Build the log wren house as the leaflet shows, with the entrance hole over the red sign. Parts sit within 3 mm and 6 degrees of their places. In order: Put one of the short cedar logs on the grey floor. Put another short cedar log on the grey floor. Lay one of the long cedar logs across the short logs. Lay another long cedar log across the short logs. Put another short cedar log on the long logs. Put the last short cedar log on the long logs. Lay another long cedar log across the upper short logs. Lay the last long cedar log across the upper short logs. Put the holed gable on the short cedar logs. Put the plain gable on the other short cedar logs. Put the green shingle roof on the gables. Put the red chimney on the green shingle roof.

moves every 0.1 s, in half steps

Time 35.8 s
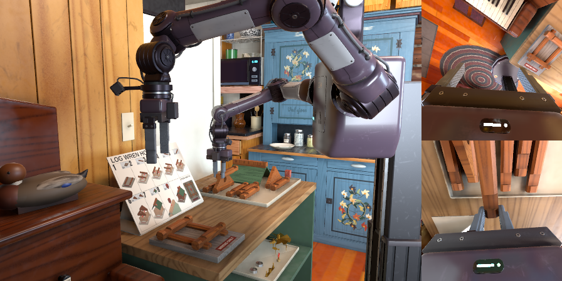C509 R507600628499600501590501457026e575502630 L471540436500600500507500600110e543461411

R497436415499474499500
R495458403500468500500
R495476398500466500500e464482484
R497490394500466500500
R495498392500466500500
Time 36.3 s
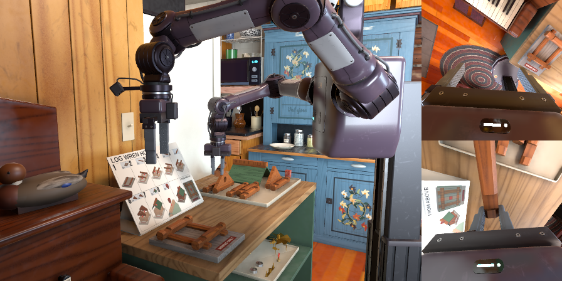C509 R505592601500600501599501486026e571498628 L471540435500600500507500600110e542461411

R495506392500466500500
R495506392500466500500
R497506394500466500500
R494504393500464500500e435492453
R495506395499464499500
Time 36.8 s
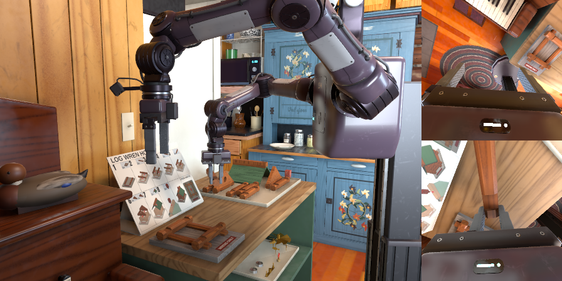C509 R503594572500600501598500519026e556497619 L471540435500600500507500600110e543461411

R494504393500466500500
R495506392500466500500
R495506395500466500500
R495506395499466501500e444500427
R495504395499466501500e447496419
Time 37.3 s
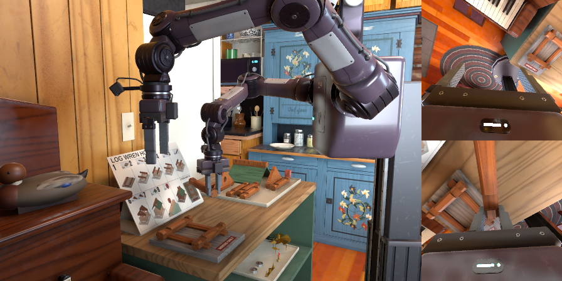C509 R501596543500600500587500550026e539497601 L471540435500600500507500600110e543461411

R495506395500466500500
R496506396500466500500
R496508396499466501500
R495510398499466501500
R495518398500466500500
